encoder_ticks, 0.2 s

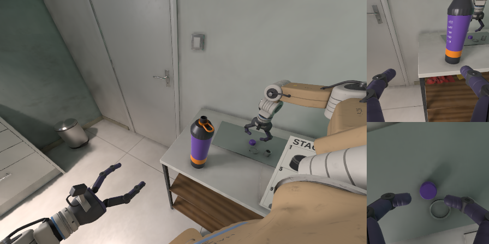R joints 117 83 -132 80 -72 -4 -106, 284 -661 60, 3 -17 -99, -98 -21 1, 46, tips 0 -32 131, 0 31 130. L joints 20 32 -38 125 -36 -20 139, 363 -3 176, 40 -88 -24, -91 -41 0, 103, tips 0 60 146, 0 -60 147. Torso joints 511. Base. Head -33 39. Camera 91 -48 572, 65 -42 -63, -54 -84 0
3379,2993,549,2955,1226,2004,844,46,0,-32,131,0,31,130,2280,2410,1611,3475,1638,1818,3629,103,0,60,146,0,-60,147,511,0,0,2048,1678,2491

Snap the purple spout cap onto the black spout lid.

3315,2979,532,2947,1304,2018,857,46,0,-32,131,0,31,130,2280,2410,1611,3475,1638,1818,3628,104,0,60,146,0,-60,147,511,0,0,2048,1678,2491
